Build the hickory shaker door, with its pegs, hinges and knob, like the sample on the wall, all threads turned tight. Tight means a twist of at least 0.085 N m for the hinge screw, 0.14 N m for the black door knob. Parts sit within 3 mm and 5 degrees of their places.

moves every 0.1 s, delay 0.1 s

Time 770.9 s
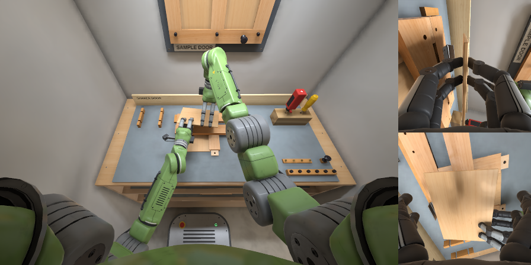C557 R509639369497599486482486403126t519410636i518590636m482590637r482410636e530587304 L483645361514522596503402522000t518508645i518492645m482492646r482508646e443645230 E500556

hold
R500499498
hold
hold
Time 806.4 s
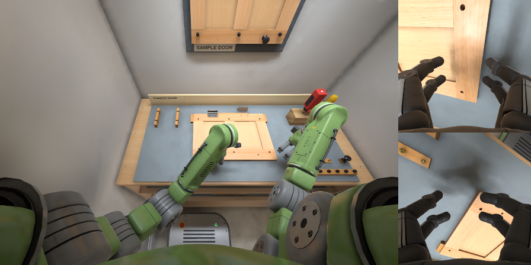C557 R602656326500600500414499448056t518458644i518530631m482530631r482468633e561614264 L516661327501597526500526403069t519542647i518457646m482457647r482542646e468635262 E500556

R509502490501487500500t500512489i500488500m500488500r500509499
R509503489500486499500t500510492i500495500m500495500r500511500
R509503490500486499500t500508496i500495500m500495500r500506500
R509502490500487500500t500507499i500497500m500497500r500505500
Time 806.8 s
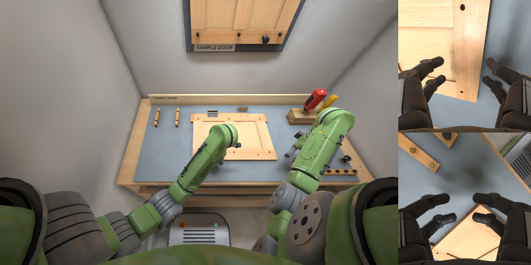C557 R607658322500600500427500432033t518471632i518520631m482520631r482480631e561613262 L516661327501597526500526403069t519542647i518457646m482457647r482542646e468635262 E500556

R509502490500487500500t500507500
R509502490500486500500
R509503490500486500500t500505500
R509503490500487499500t500500499i500499499m500499499r500501499e502505498
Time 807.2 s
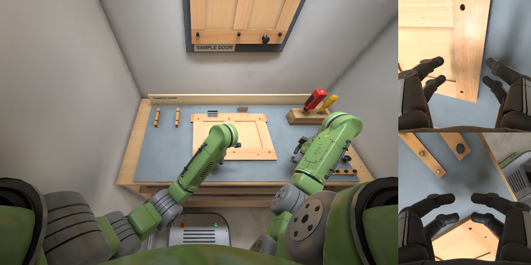C557 R610659318499600500441499420023t518479631i518517631m482518631r482483631e562613261 L516661327501597526500526403069t519542647i518457646m482457647r482542646e468635262 E500556

R509502490500486499500t500503498i500494497m500494497r500506497e503507498
R510502490500486500500t500502500i500499500m500499500r500500499
R510502490500487500500t500503499i500497499m500497499r500503499
R509503490500487500500t500502500i500503501m500503501r500497501
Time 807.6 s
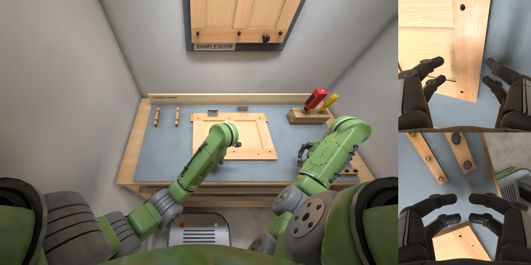C557 R616660314499600500461499408016t518482630i518514630m482515630r482485629e563613260 L516660327501597526500526403069t519542647i518457646m482457647r482542646e468635262 E500556

R509502490500486500500t500501500m500502501
R509502490500486500500
R509502490500486499500r500499501
R509503490500487499500
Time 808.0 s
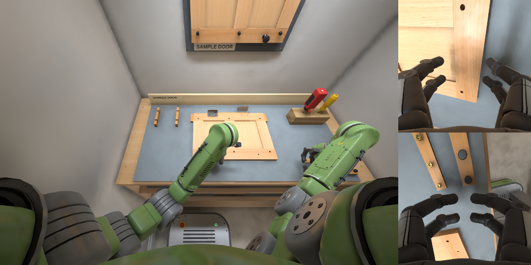C557 R620661310499600500479499402017t518483630i518516630m482516630r482484630e564612259 L516660327501597526500526403069t519542647i518457646m482457647r482542646e468635262 E500556

R508503490500488500500
R507503492501489500500
R505506495501493500500
R501509497500497500500
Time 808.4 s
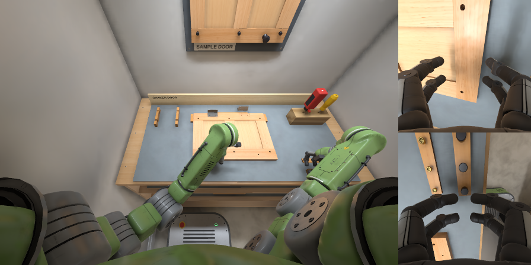C557 R624663306500600500499500400017t518483630i518517630m482516631r482483631e565612258 L516660327501597526500526403069t519542647i518457646m482457647r482542646e468635262 E500556

R500506498
hold
hold
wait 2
R498504500500499499500
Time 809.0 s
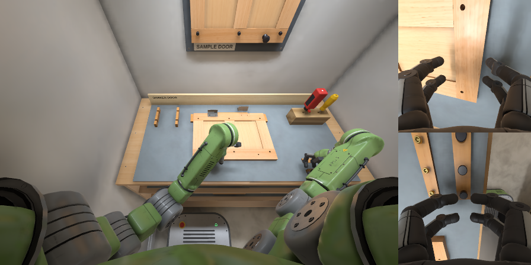C557 R624665306500600500500500400017t518483630i518517630m482516631r482483631e565613258 L516660327501597526500526403069t519542647i518457646m482457647r482542646e468635262 E500556

R497509500
R498510500
R499508499
R499504499
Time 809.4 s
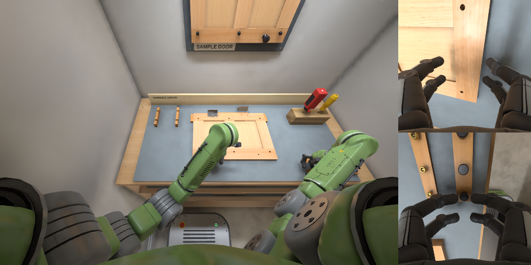C557 R624668306500600500501500400017t518483630i518517630m482516631r482483631e565615257 L516660327501597526500526403069t519542647i518457646m482457647r482542646e468635262 E500556

hold
hold
Rt500503501i500498501m500497500r500503500
Rt500505501i500496501m500495500r500505500
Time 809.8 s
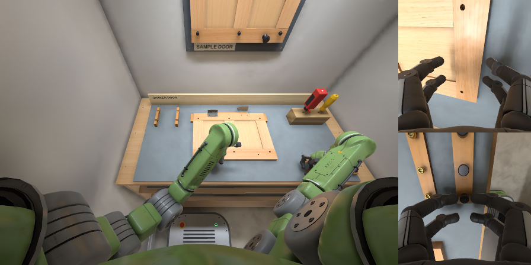C557 R624670306500600500501500400017t518483630i518517630m482516631r482483631e565615257 L516660327501597526500526403069t519542647i518457646m482457647r482542646e468635262 E500556

Ri500495500m500495500r500505500
Rt500504500i500495500m500495500r500505500
Rt500499500i500500499m500495500r500505500
Rm500495500r500505500
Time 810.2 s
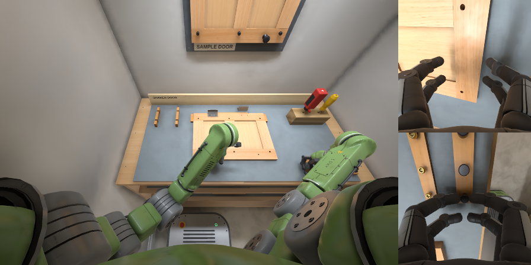C557 R624669306501600500501500400011t518487631i518514631m482511631r482489631e565615257 L516660327501597526500526403069t519542647i518457646m482457647r482542646e468635262 E500556

Rm500495500r500505500
Rt500500499i500499499m500499499r500501499
Rt500503499i500495499m500497498r500503498
Ri500494498m500496497r500504497
Rt500504499i500494498
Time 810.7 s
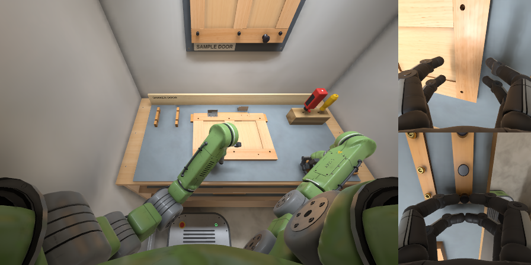C557 R624670306500600500501500400012t518487630i518514630m482507630r482493630e565615257 L516660328501597526500526403069t519542647i518457646m482457647r482542646e468635262 E500556

Ri500494498m500496498r500504498
Rt500504499
Rt500503499i500496499m500498499r500503499
Rt500502499i500497499r500502499
Rt500503499i500496499
R499499499t500504498i500494497m500496497r500504497
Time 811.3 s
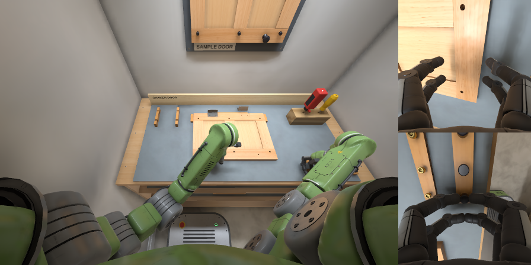C557 R624670306500600500501500400010t518487630i518513631m482506630r482494630e565615257 L516660327501597526500526403069t519542647i518457646m482457647r482542646e468635262 E500556

R499495499t500507497i500490495m500492495r500508495
R499490499t500508495i500487493m500489493r500511493
R497484500t500505497i500492496m500494497r500506497
R493482503t500504498i500493497m500495498r500505498
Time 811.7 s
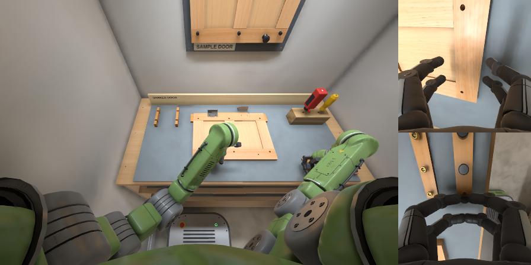C557 R624667306500600500501500400008t518488630i518513630m482506629r482494629e565615257 L516660327501597526500526403069t519542647i518457646m482457647r482542646e468635262 E500556

R481487510
R469493516e489506501 Le500499500
R460496521e487510501
R457497523m500494497r500506497e488506501
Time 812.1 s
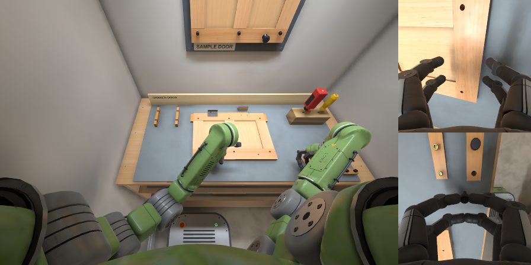C557 R616662311501600500501500400009t518488631i518513631m482506630r482494630e562614257 L516660328500597526500526403069t519542647i518457646m482457647r482542646e468635262 E500556

R456497523t500506497i500491495m500493496r500507496e489504502 Le501499501
R456497524t500507496i500490494m500491495r500509495
R456497523i500488494m500490494r500510494
R457496523t500508495i500487493m500489493r500511493
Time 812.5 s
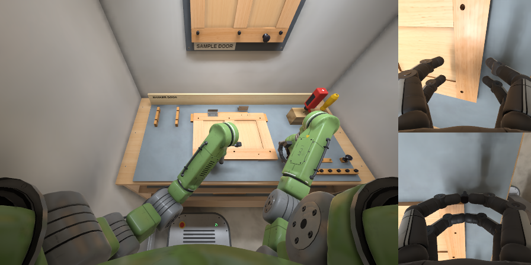C557 R598661321501600499501499400009t518488630i518513630m482506630r482494630e557616258 L517660327500597526500526403069t519542647i518457646m482457647r482542646e468634262 E500556

R462497520t500509494i500486492m500488492r500513492e494497506
R469499516
R480504509t500508496i500488494m500490494r500510494
R491508503t500504498i500492496m500494496r500506496
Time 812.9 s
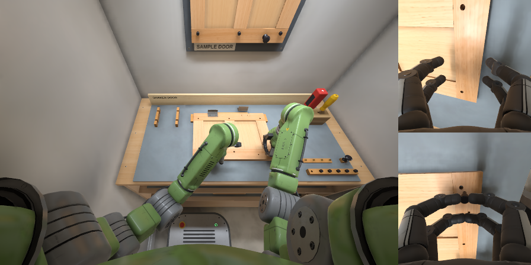C557 R580661331501600499501499400008t519488630i518513630m482506630r482494630e554616260 L517660327501597526500526403069t519542647i518457646m482457647r482542646e468634262 E500556

R498505501i500494497m500495497r500505497
Rt500504498
hold
hold
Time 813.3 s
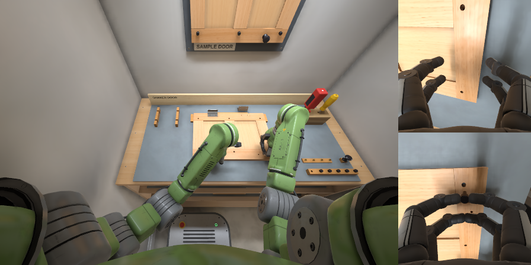C557 R579663331500600500501500400009t519488630i518513630m482506630r482494630e553617261 L517660327501597526500526403069t519542647i518457646m482457647r482542646e468634262 E500556

R505502499t500505497i500492496m500494496r500506496
R510505500t500507496i500489494m500491494r500509494
R508506500
R502504500t500508496i500488494m500490494r500510494
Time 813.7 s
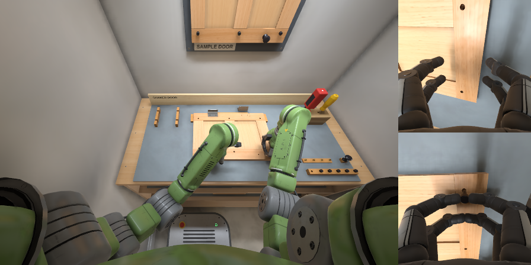C557 R582665332500600500501500400008t519488630i518513630m482506629r482494630e554618261 L517660327501597526500526403069t519542647i518457646m482457647r482542646e468634262 E500556

R499502499
R498500498
hold
R499500498
